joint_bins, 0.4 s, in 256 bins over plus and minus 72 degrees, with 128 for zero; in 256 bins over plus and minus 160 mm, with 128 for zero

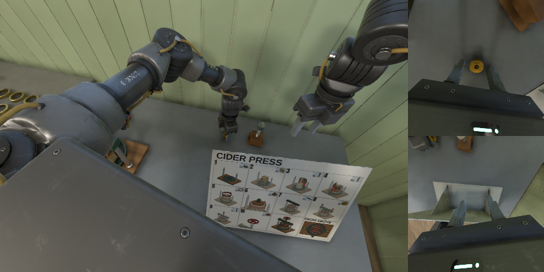R joints 116 9 -111 100 -69 22 141, 505 -77 291, 0 0 -100, 62 -78 0, 46. L joints 85 12 -122 72 -56 5 104, 577 164 23, 1 -1 -100, -75 -66 0, 50. Torso joints 738. Base. Camera 114 35 682, 50 27 -82, 47 -88 0

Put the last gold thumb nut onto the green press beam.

128 128 128 128 128 128 128 107 127 128 128 127 128 128 127 115 128 128 128 128
